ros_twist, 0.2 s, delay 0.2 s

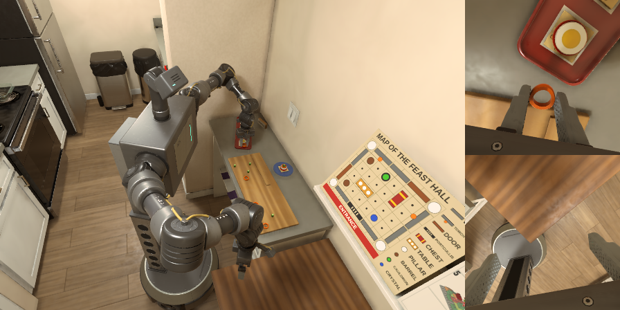R 457 -348 261, 0 0 -100, 0 -100 0, 110. L 333 512 68, 0 0 -100, 89 46 0, 31. Base. Camera 461 -805 1217, -11 72 -69, 98 19 4

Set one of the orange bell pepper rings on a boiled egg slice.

right_twist: {linear: {x: 0.000, y: 0.000, z: 0.000}, angular: {x: 0.00, y: 0.00, z: 0.00}}
right_gripper: {position: 0.110}
left_twist: {linear: {x: -0.025, y: 0.111, z: 0.002}, angular: {x: 0.00, y: 0.00, z: 0.00}}
left_gripper: {position: 0.030}
cmd_vel: {linear: {x: 0.000, y: 0.000}, angular: {z: 0.00}}
